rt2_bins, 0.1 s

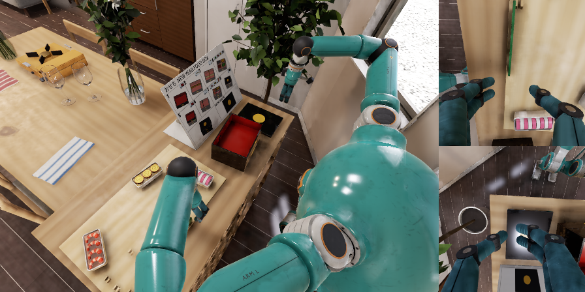R 429 -339 143, -1 0 -100, -24 97 0, 13, tips 0 -16 145, 12 15 147, -12 15 147. L 407 299 91, 0 -1 -100, 99 11 0, 57, tips 0 38 146, 12 -37 147, -12 -37 147. Base. Camera 184 463 777, 36 -49 -79, -77 -64 4

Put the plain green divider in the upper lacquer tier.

0 128 128 128 128 128 128 229 128 128 128 128 128 128 128 128 128 126 140 125 128 128 127 157 128 128 128 128 131 128 128 131 128 128 128 128
